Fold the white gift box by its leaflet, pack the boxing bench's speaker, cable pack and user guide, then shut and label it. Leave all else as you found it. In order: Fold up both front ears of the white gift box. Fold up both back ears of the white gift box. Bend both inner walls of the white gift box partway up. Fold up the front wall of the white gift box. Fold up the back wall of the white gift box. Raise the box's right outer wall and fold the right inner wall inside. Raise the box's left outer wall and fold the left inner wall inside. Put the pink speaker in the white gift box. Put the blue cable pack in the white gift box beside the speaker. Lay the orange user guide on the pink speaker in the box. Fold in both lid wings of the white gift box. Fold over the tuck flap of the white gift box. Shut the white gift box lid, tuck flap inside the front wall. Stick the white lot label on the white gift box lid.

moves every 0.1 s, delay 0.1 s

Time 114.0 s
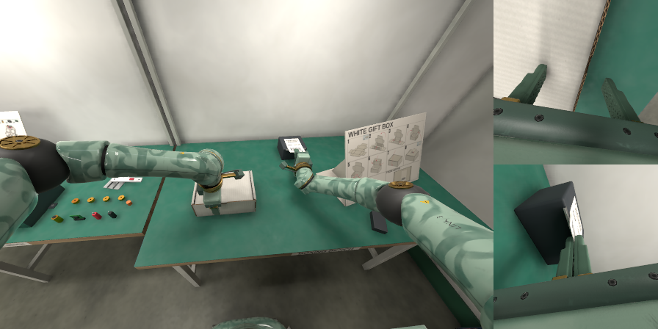C544 R560626403506511599500401511000e583576297 L474627331498598518509518402080e412546296

R497487498 L497488510499501496500
R493472494e521481502 L494478522497501491500
R480466482e522480500 L489477539495501484500
R468471471e517489498 L484483550493502478460
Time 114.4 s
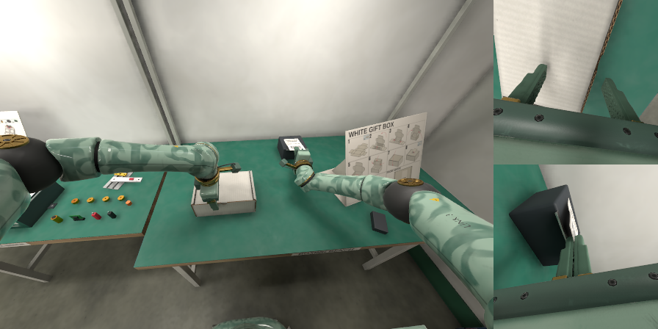C544 R557617399506512599500401512000e590571297 L472620340511599513509512401080e407546294

R460479466e509499496 L476485543493502474460
R456485463e501505497 L471484528494502475460
R456488461e494509498 L480488513497501484460
R454490459 L492495504499500494466
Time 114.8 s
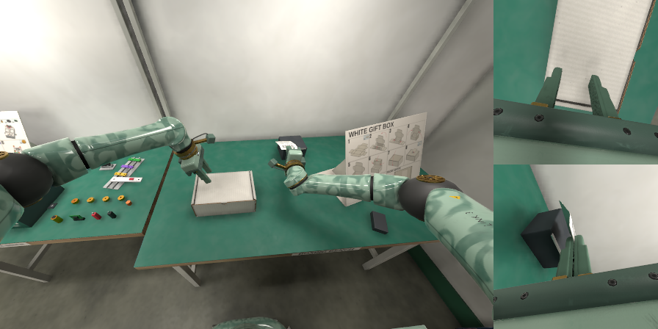C544 R541611386506512599500401512000e591572296 L462614353540592504509501400018e402552290

R455495460
R455497461
R454499460e475521497
R454501460 L500499499
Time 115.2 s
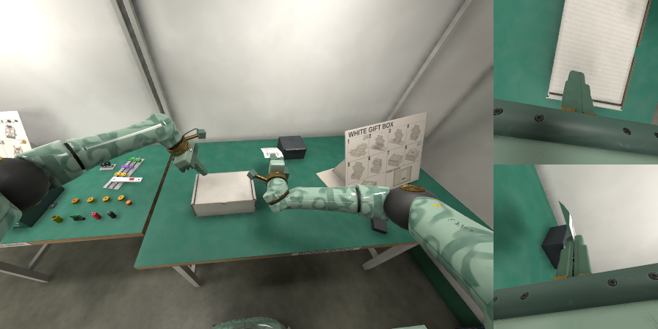C544 R522609369506512599500401512000e582580295 L462614354542591504509500400000e402552290

R455504461
R455505460
R455506460e463523487
R456507461e461520486
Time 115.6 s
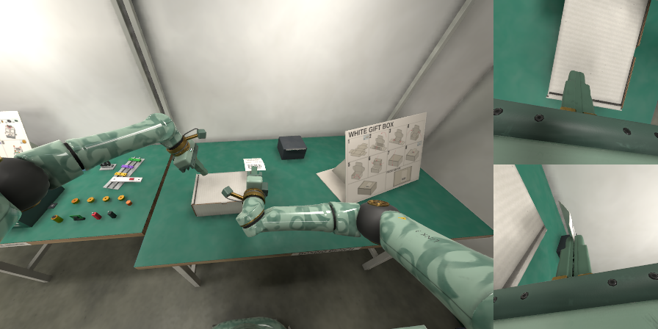C544 R503611353506512599500401512000e568591290 L462614354542591504509500400000e402552290

R455508461500499500500
R459508464
R475504478
R491501492
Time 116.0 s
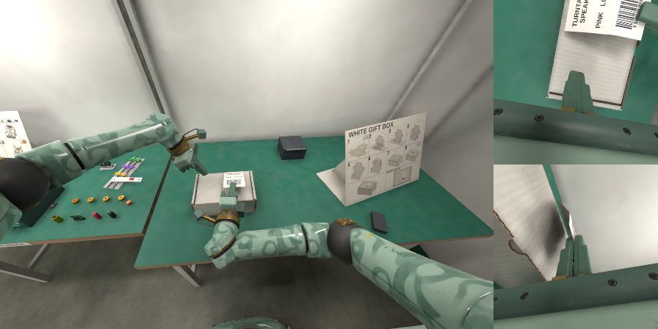C544 R485614337505512599500401512000e553598283 L462614354542591504509500400000e402552290

hold
R501500500
hold
hold
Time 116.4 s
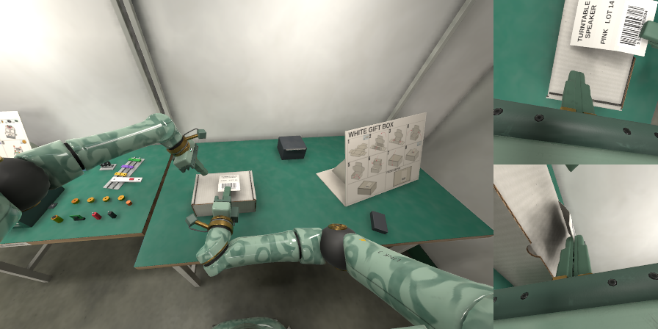C544 R484614337505512599500401512000e553598283 L462614354542591504509500400000e402552290

R500505500
R500511500
R500513500
R501512500
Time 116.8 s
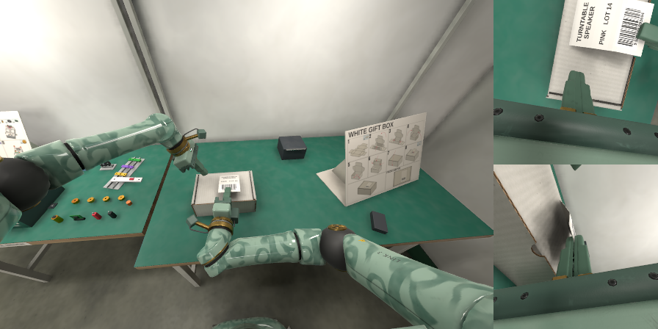C544 R484618337505512599500401512000e552599282 L462614354542591504509500400000e402552290

R501510500
R500508500
R500505500
hold
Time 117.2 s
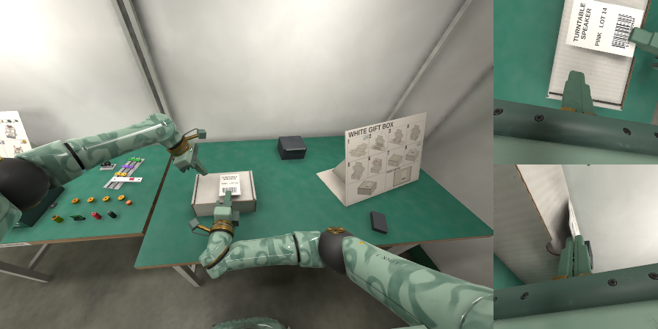C544 R484622337505512599500401512000e552599281 L462614354542591504509500400000e402552290

hold
hold
L516501501
L532502504
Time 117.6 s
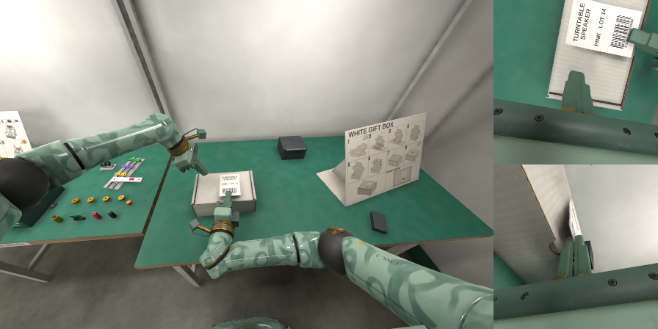C544 R484622337505512599500401512000e552599281 L462614354542591504509500400000e403552290

L540503505
L539504505
L532511504
L524518504
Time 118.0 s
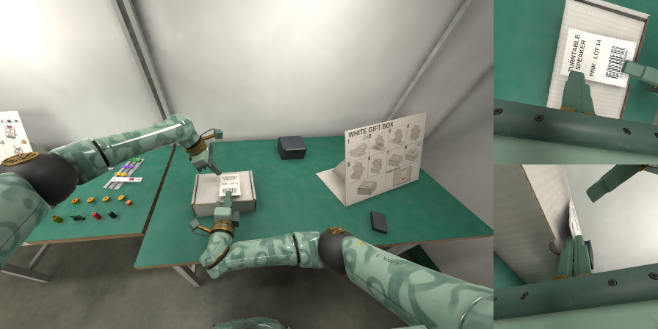C544 R484622337505512599500401512000e552599281 L480617356542591503508500400000e415555295

L513517502
L504511500
L500507500
L499506500
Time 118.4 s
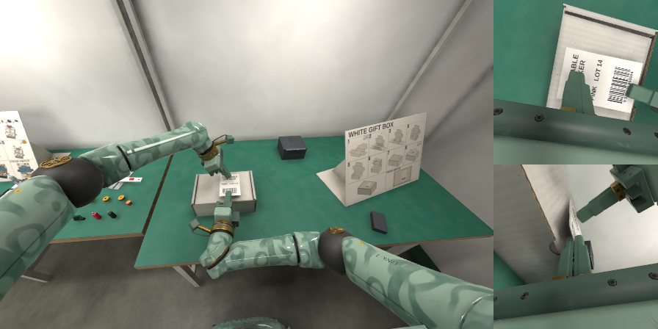C544 R484622337505512599500401512000e552599281 L483623357542591503509500400000e420558296

hold
hold
R500498499
R500497499500500501510e499498502
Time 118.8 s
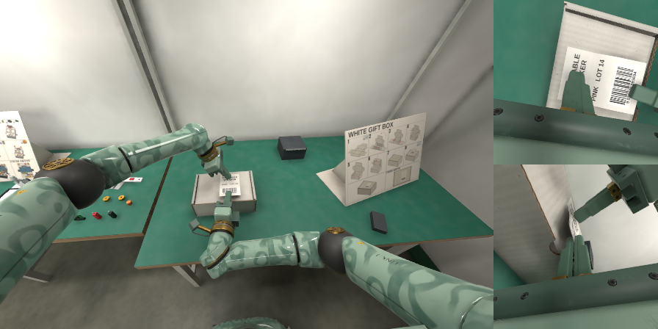C544 R484622337505512599500401512000e552599282 L483623357542591504509500400000e420558296

R500498499500500501509e499498502
Re499500501
R500500499
R500500498500500500500
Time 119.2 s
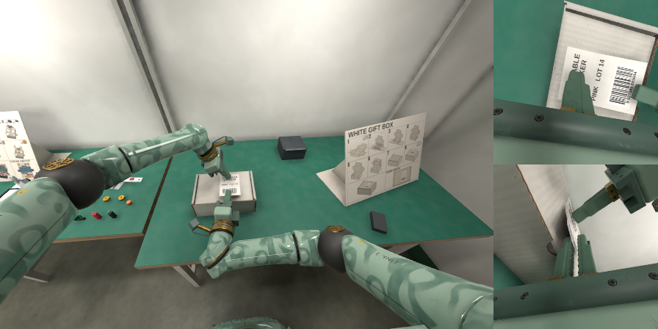C544 R484621337505512599500401512008e552599282 L483623357542591504509500400000e420558296

R500499490
R499497479 L500501499
R499495470 L501496497
R501494466500501500540 L501490493
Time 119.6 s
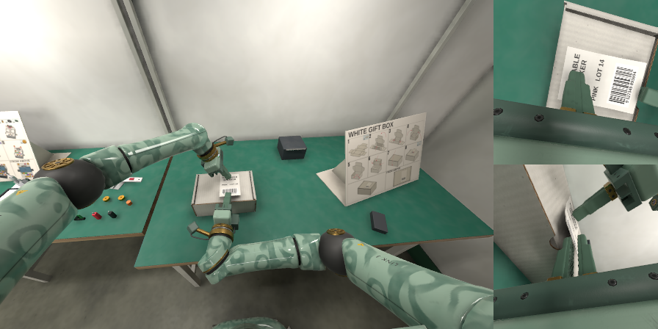C544 R484621331505512599500401512008e552602278 L483623356542591504509500400000e419558295

R518491479501501500540e517506493 L501492481e482490497
R536488497501500500540 L502500470
R546487508500500500540 L502508477
R548486510500500500540 L502511490
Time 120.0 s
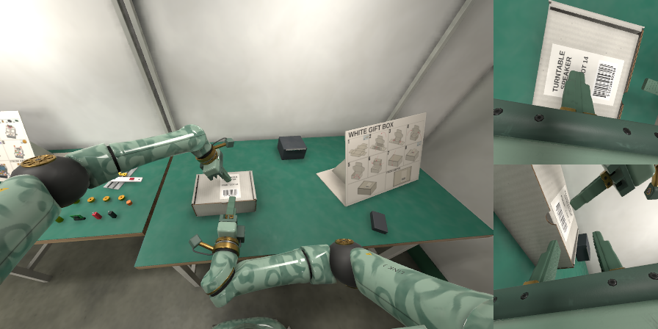C544 R494617325505512599500401512066e565603277 L484622348542591504509500400000e412556294

R547485509501500500528e546487506 L500508498
R544486508e542485505 L500502499
R528491505e526490503 L500497497
R510497502500501500500 L500491493
